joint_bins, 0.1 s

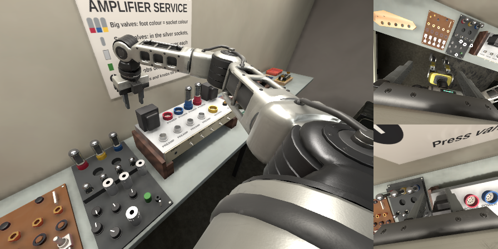R joints 93 44 -86 73 82 -85 34, 592 -299 215, 26 -3 -97, -10 -100 0, 48. L joints 165 9 -144 57 162 -115 26, 373 155 578, 0 0 -100, 0 -100 0, 110. Torso joints 487. Base. Head -48 38. Camera 98 -64 499, 53 -59 -61, -74 -67 0

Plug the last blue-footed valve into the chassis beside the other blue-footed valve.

124 120 127 128 125 131 137 110 128 128 128 129 128 129 128 255 129 128 128 128 128 128
